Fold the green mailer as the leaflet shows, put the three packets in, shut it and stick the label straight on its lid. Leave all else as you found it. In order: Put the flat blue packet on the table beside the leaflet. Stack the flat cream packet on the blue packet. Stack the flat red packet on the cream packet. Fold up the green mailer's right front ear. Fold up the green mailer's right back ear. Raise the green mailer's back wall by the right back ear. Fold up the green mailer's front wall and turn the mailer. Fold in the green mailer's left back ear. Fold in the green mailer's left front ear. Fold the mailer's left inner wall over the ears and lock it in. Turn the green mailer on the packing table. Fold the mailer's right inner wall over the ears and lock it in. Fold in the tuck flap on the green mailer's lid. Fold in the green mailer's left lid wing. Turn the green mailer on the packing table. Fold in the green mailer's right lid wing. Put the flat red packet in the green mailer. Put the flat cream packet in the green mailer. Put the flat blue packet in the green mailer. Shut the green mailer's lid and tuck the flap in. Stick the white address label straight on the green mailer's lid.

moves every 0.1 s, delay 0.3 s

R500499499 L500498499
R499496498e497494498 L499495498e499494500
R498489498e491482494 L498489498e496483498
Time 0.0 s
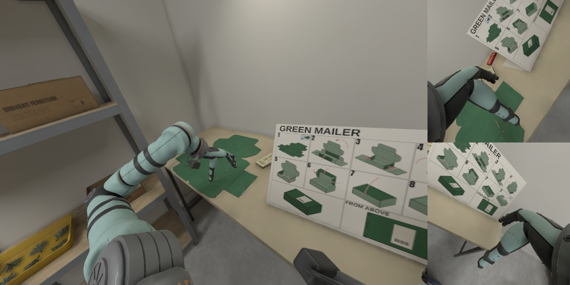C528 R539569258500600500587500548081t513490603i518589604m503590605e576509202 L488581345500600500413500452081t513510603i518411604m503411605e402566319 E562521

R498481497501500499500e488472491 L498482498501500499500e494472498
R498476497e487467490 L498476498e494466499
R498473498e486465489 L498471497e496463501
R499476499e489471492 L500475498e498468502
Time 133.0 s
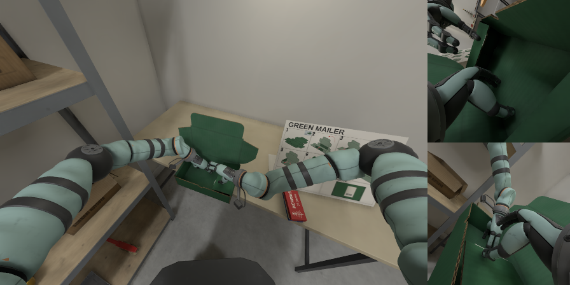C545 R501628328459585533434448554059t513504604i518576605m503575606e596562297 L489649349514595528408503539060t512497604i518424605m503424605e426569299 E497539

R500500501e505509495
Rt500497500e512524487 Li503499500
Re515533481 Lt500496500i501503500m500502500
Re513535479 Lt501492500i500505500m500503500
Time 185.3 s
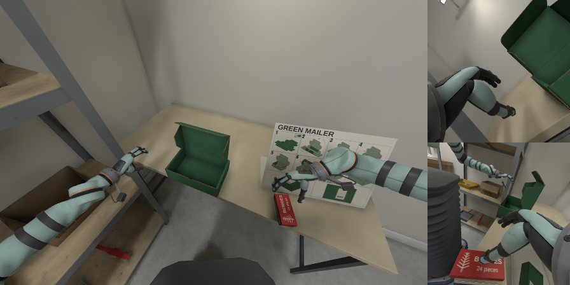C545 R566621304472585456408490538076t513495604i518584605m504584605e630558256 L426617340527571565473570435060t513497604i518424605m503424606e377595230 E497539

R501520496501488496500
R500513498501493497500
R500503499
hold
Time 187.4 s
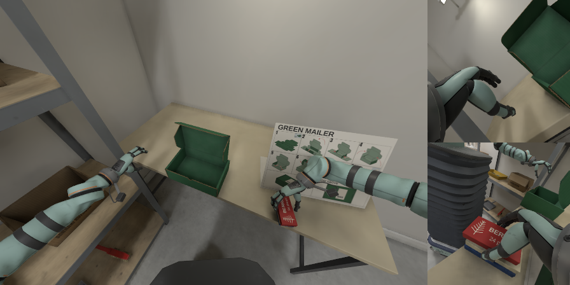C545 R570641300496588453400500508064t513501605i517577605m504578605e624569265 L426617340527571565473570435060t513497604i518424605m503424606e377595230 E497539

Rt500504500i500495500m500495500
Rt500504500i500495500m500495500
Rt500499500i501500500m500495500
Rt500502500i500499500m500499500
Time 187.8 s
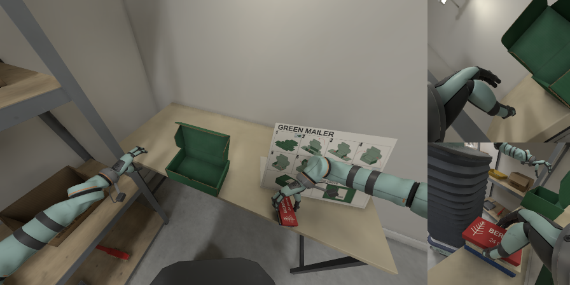C545 R570641300496588453400500508054t513505605i517572605m504572605e624569265 L426617340527571565473570435060t513497604i518424605m503424606e377595230 E497539

Rt500507500i500496500
Rt500513500i500493500m500499500
Rm500497499
Rt500512499i500492499m500496499
Rm500495499
hold
Re499491506
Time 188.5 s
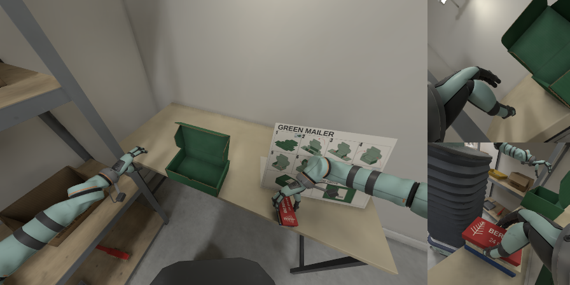C545 R570641300496588453400500508050t513507605i518570605m504570605e624569265 L426617340527571565473570435060t513497604i518424605m503424606e377595230 E497539

R499498499e497481513
Re496478515
Re494479517
Re493480516
Re492481515
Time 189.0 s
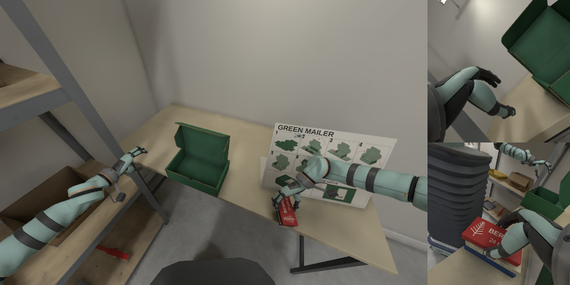C545 R569641300496588453400500508050t512507604i518569605m504570605e624565267 L426617340527571565473570435060t513497604i518424605m503424606e377595230 E497539

Re491481515
Re489484517
R500499499e487483518
R501489499t502511500e491479511
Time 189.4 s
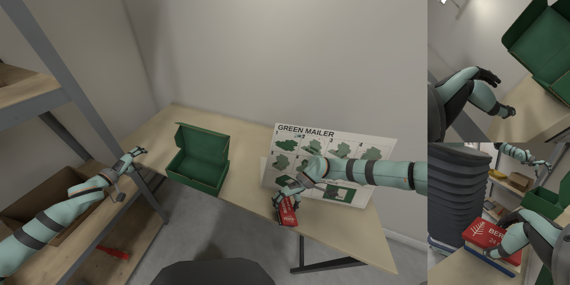C545 R569641300496588453400500508050t512507604i518569605m504570605e621555274 L426617340527571565473570435060t513497604i518424605m503424606e377595230 E497539

R501468499e500474498
R498457499500502500500
R495460499500507500500
R492467501499512500500
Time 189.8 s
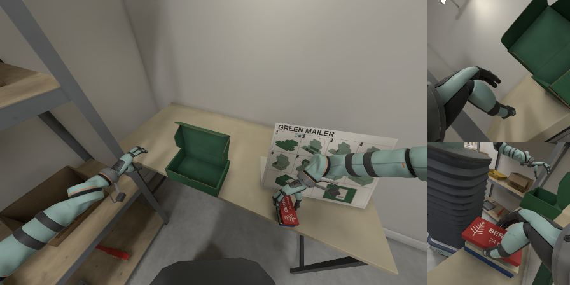C545 R570637300496588454400500508050t513507605i518569605m504570605e617546279 L426617339527571565473570435060t513497604i518424605m503424606e377595230 E497539

R488475502499516500500
R485481504500517500500
R483484504500518501500
R481486504500518501500
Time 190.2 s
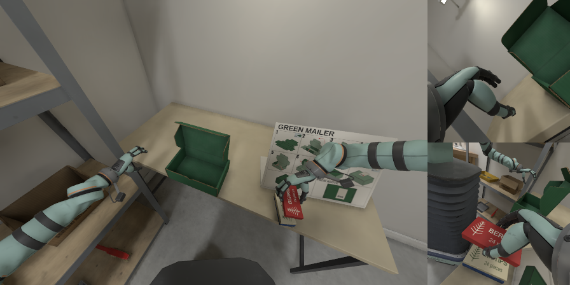C545 R567621301490589455402500522050t514507605i518569605m504570605e621535272 L426617339527571565473571435060t513497604i518424605m503424606e377595230 E497539

R480487504500518500500
R479488505500518500500
R478491504500517500500t500512499m500497500
R478494504500517500500
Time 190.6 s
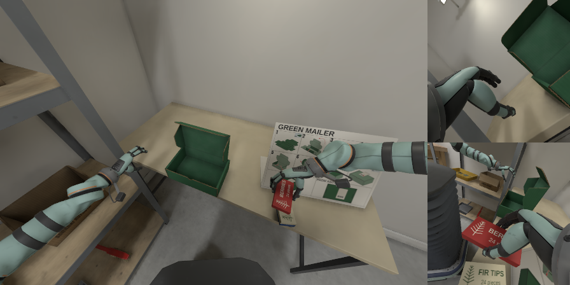C545 R558615303478588459412500548050t514507605i518569605m504570605e623532267 L426617339527571565473570435060t513497604i518424605m503424606e377595230 E497539

R477496505500518501500
R477499505500518501500
R477503504500518500500
R477505504501518500500
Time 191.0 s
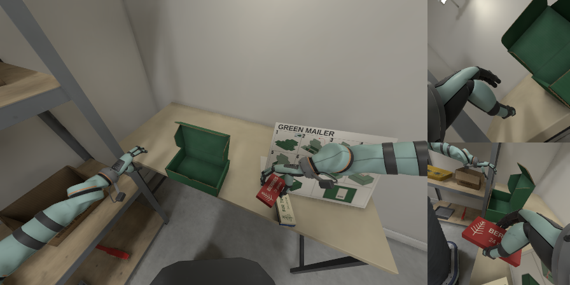C545 R548612306468588466428501570050t513507605i518569605m504570605e622528267 L426617340527571565473570435060t513497604i518424605m503424606e377595230 E497539

R479507505501518500500e480497525
R480509505501518500500
R481511504500518500500
R480510504500518500500e484517523
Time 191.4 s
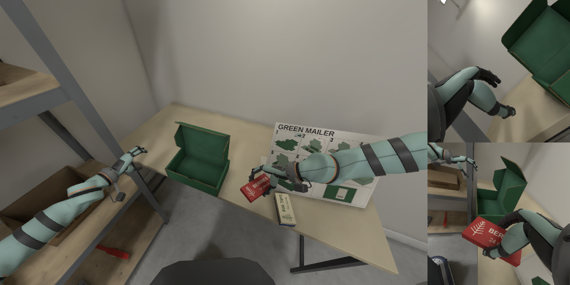C545 R537613309459588477450500587050t513507605i518569605m504570605e614523276 L426617340527571565473570435060t513497604i518424605m503424606e377595230 E497539

R479508505501517500500e483522522
R479507506501517500500e482524521
R478505506501518500500e480524521
R478504507501518500500e480528519
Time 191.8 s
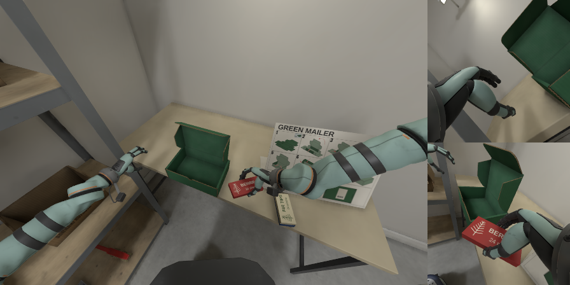C545 R528619312455588488476501597050t513507605i518569605m504570605e606527287 L426617340527571565473570435060t513497604i518424605m503424606e377595230 E497539

R477502508501518500500e479528518
R478501508501518500500e478530516
R477500508501518500500e482538512
R477499509501517501500e487554504
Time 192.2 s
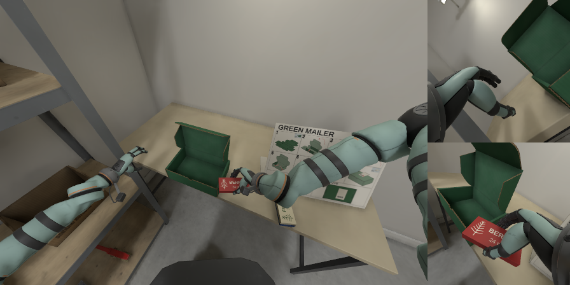C545 R518622316453588501503500600050t513507605i518569605m504570605e598538296 L426617340527571565473570435060t513497604i518424605m503424606e377595230 E497539

R476499509501517501500e486568498
R472499512501514500500e478569494
R464499517501507500500e469556495
R458499521e463542496
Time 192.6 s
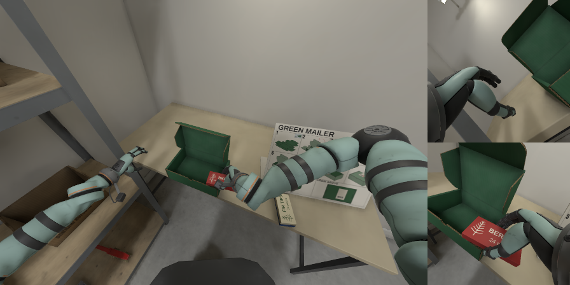C545 R508622320455588514530500596050t513507605i518569605m504570605e590556301 L426618340527571565473570435060t513497604i518424605m503424606e377595230 E497539

R458501525e461535494
R467505531e467528492
R482513537e479514496
R495523536e488504500
